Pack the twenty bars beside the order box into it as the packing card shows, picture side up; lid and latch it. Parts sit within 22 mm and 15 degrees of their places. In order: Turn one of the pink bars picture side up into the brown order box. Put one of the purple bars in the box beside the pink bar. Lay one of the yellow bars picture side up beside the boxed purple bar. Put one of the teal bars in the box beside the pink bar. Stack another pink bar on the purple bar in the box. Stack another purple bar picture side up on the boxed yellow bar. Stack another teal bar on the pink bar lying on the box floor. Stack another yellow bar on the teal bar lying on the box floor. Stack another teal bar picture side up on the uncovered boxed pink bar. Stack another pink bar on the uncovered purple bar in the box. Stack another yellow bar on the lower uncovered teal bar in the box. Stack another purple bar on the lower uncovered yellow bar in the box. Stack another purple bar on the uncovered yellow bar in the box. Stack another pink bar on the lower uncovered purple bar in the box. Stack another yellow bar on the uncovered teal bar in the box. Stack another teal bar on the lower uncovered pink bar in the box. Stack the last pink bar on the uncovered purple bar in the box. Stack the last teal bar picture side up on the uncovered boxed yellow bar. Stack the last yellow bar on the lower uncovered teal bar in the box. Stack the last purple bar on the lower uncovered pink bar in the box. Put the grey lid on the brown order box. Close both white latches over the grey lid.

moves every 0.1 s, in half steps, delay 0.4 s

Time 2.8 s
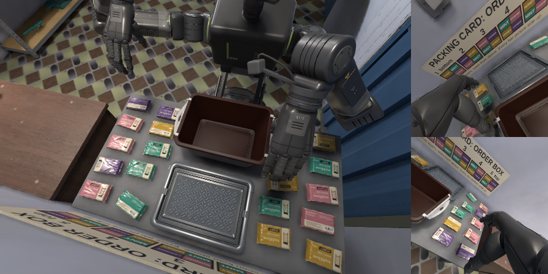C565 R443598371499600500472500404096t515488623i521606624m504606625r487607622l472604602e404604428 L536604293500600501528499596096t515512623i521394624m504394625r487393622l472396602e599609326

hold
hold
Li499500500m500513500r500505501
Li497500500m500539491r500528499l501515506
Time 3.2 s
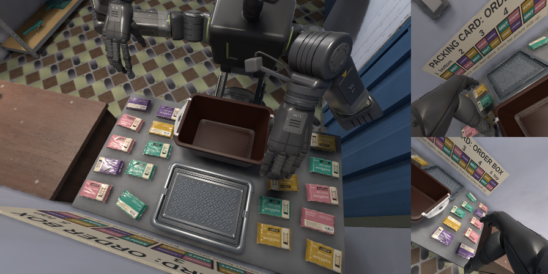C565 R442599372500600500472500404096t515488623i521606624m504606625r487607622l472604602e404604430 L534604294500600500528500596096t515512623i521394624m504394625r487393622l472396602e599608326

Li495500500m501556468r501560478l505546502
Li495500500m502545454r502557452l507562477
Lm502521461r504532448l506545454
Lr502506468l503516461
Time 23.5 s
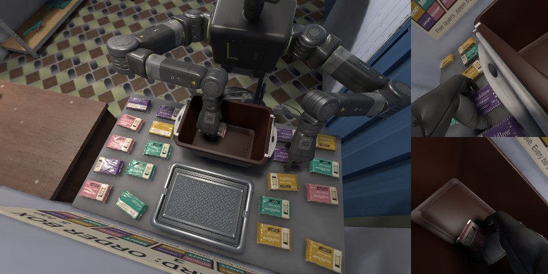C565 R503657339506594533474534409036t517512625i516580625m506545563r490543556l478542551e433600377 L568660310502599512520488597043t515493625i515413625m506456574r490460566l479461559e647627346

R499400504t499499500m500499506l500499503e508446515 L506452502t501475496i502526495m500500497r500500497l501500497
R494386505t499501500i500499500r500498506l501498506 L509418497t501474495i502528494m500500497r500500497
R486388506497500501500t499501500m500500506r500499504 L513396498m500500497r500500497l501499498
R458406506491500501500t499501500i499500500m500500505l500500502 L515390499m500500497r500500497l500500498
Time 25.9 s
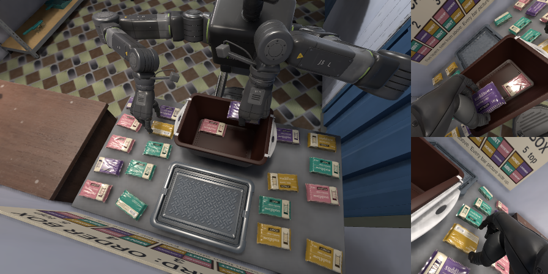C565 R446647341500600500473500404039t515510624i515584626m506543574r490541565l479539559e404610427 L526619332509594533526466590035t515487625i514420625m506455562r490457556l478458551e605585334

L504496499
L506498500
hold
hold
hold
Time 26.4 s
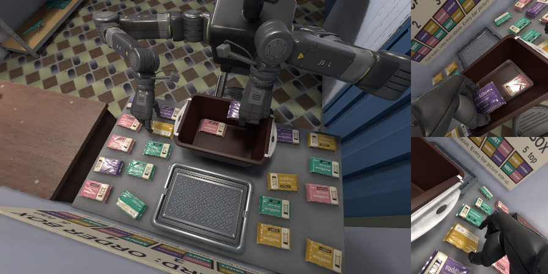C565 R446647342500600500472500404039t515510624i515584626m506543574r490541565l479539559e404610427 L526619332509594533526466590035t515487625i514420625m506455562r490457556l478458551e606585334

Rt500495500i500505500 L501516503
R502500501 L501540503t500474495
R503512499 L504570501500502500500
R504526499498500499500 L504588501e510542488
R504536499 L504598501e511542487
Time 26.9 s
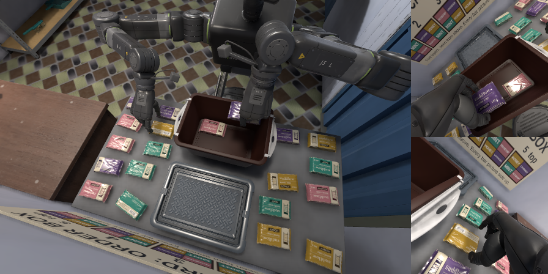C565 R446647342500600500472500404039t515510624i515584626m506543574r490541565l479539559e404610427 L527619332509594533526466590035t515487625i514420625m506455562r490457556l478458551e606585334

R504538501 L503598503
R501536503 L504592501
R502526501499500502500 L502574501
R503514503 L502556501
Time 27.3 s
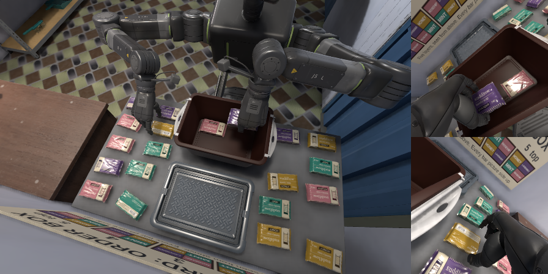C565 R446650341500600500472500404046t515505624i515588626m506543574r490541565l479539559e404611427 L527632332509594533527466590034t514487625i514420625m506455562r490457556l478458551e607591331

L501538503
L502518501
hold
L502498501
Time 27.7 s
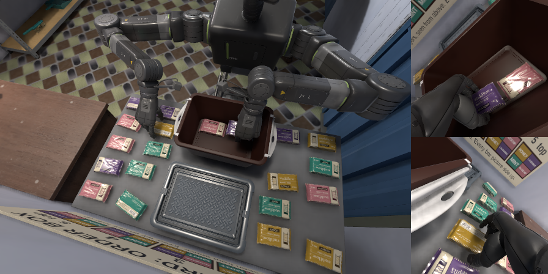C565 R446658341500600500472500404046t515505624i515588626m506543574r490541565l479539559e403614427 L527651332509594533527466590034t514487625i514420625m506455562r490457556l478458551e608600329

hold
R502498501
hold
hold
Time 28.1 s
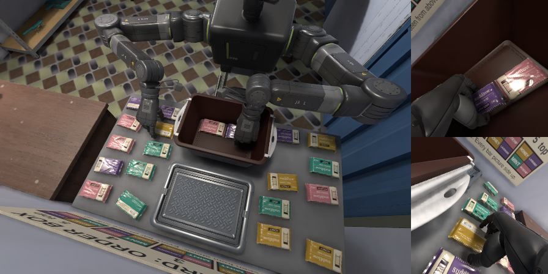C565 R447658341500600500473500404046t515505624i515588626m506543574r490541565l479539559e403614427 L527656332509594533527466590034t514487625i514420625m506455562r490457556l478458551e608603328

R503498499
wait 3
R504498501t500503500i500499500 Lt502480497i503521497
Rt500509500i500493500 L502496501t500493500i501507500
R502500501t500512500i500490500 Lt500501500i499500500
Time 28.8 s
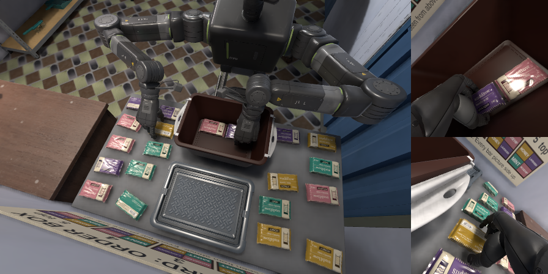C565 R447659341500600500473500404046t515505624i515588626m506543574r490541565l479539559e403614427 L527657332509594533527466590034t514487625i514420625m506455562r490457556l478458551e608603328

R501500503t500511500i500490500 L502490501t500501500i499499500
R501500503t500502500i500498500 L501474503t500502500i500499500
Rt501511499i502488499m500500498r500500498l500501498 L501452503t500502500i500498500
R502500501t502521497i503478497m500500497r500500497l501500497 L503424503i500499500m500501503r500501502l500501501e501458511
R502496501t502524496i503475496m500500497l501500497 L502398501m500501507r500500504l500502504
R502474501t501527494i502473494m500500497r500500497l501500497 L503384499501498503500t501500500i501500500m500502507r500501504l500501503
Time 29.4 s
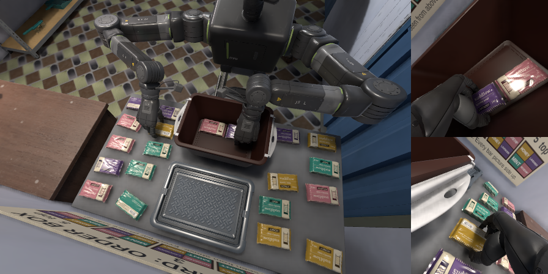C565 R447659341500600500473500404035t515513625i515582626m506543574r490541565l479539559e403614427 L527656332509594533527466590037t514489625i514417626m506455562r490457556l478458551e608603328

R502446501t502527494i502473494m500500497r500500497 L501386496506496508500m500500506r500503504l501501505
R502414501m500500497l500500498 L504406487513486519500m500500505r500503504l501501504
R504394501m500500497r500500497l500500498e506462489 L505426478519476531500r500501505l501501504
R506384500501500498500 L505450470525470541500
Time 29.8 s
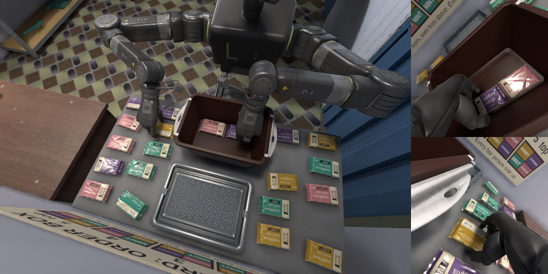C565 R447659341500600500472500404034t515514625i516581626m506543572r490541563l479539557e403614427 L527642332509594532527466590039t514490625i514416626m506456566r490457558l478460553e608595330

R511384497500502494500m500500497r500501497l500501498 L503462470525468546500m500500501r500500502e556528507
R521390494501506484500 L503470470527468548500r500500501
R533398488502510473500m500500497 L503468471527466548500
R550420480504514459500m500501498r499501499l500501499 L505472470527466548500
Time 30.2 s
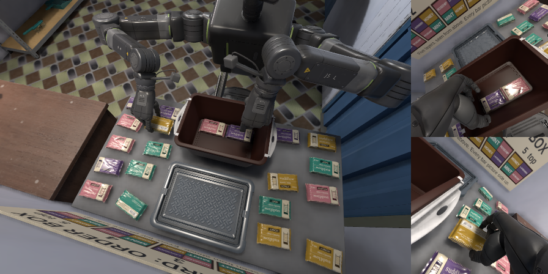C565 R446645341500600500472500404033t515514624i515581625m506543568r490541560l479539554e404610426 L526623330494592540523462590039t515490625i515416626m506457573r490460564l479461558e612591332

R563442474506518449500 L503472471527466546500
R570456472507522444500e513486464 L503472471527466548500
R572464472507522444500e511488472 L500472475527466548500
R571468474506522441500e509500471 L500474475527466548500
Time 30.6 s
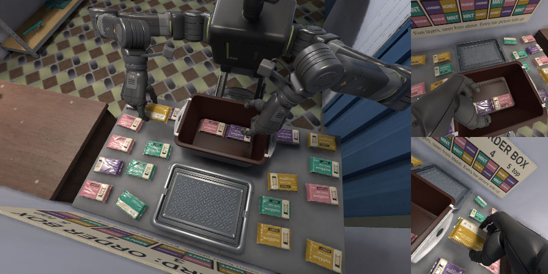C565 R451623340510599500469503405033t515514624i515581625m506543564r491541557l479540552e406602421 L525615324456575550517452586039t515490625i515416626m506457574r490460566l479461559e623598334

R573472475506522441500e504510474 L499474477525468546500
R571480474506522441500e505516477 L498478479524470543500
R573482475506522443500e505514478 L498478480521472540500
R573490475506522443500e501520484 L498484487518478531500
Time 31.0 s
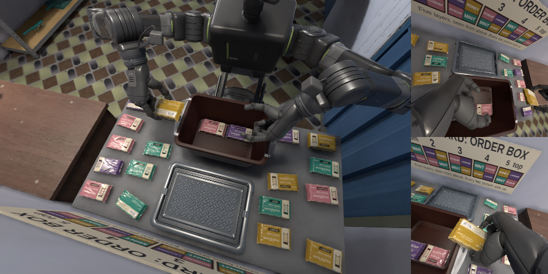C565 R465613334546589501461521411034t515514624i515581625m506544563r490542556l478541551e409598413 L524609317424545547514442580039t515490625i515416626m506457574r490460566l479461559e633606337

R575494476506522441500 L499488491512486521500
R575498476504524440500 L499490497507494511500
R572502477506522443500
R570502478505520445500 L499498502
